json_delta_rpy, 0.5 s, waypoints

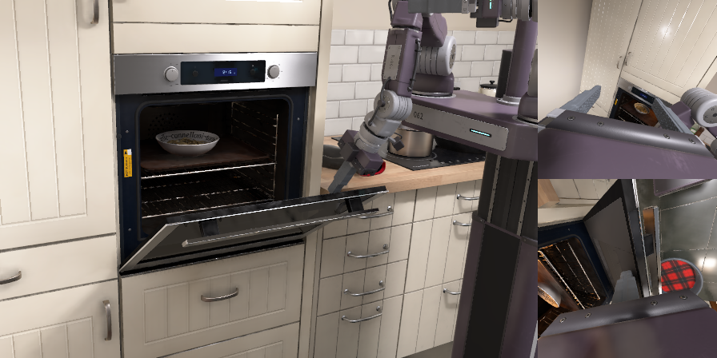R 398 -121 1038, 22 -44 -87, 0 89 -45, 0. L 415 134 1491, 54 -84 -7, -83 -55 9, 110. Camera 1250 1030 1503, -48 -83 -30, -87 49 4

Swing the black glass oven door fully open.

{"right": {"position": {"x": -0.7, "y": 56.4, "z": -97.2}, "rotation": {"roll": 3.9, "pitch": -0.9, "yaw": 0.7}}, "left": {"position": {"x": 0.1, "y": -0.1, "z": 0.0}}}
